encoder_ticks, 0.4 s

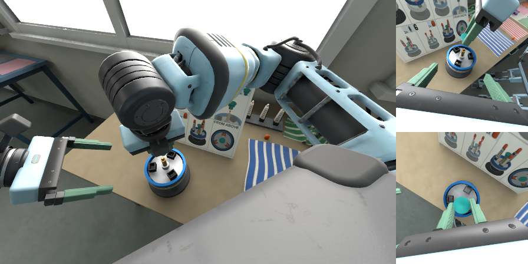R joints 124 19 -81 120 84 -99 101, 409 -26 982, 26 0 -97, 0 -100 0, 36. L joints 119 62 -89 126 120 -46 -39, 411 107 989, -1 -78 -62, -100 2 0, 108. Torso joints 381. Base. Head -25 50. Camera 193 -32 1279, 58 -27 -77, -42 -91 0
3456,2259,1123,3417,3007,916,3192,36,3407,2754,1031,3480,3419,1521,1602,108,381,0,0,2048,1765,2618

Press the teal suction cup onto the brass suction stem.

3454,2238,1120,3403,3001,918,3198,30,3406,2754,1031,3480,3419,1521,1601,108,381,0,0,2048,1766,2619
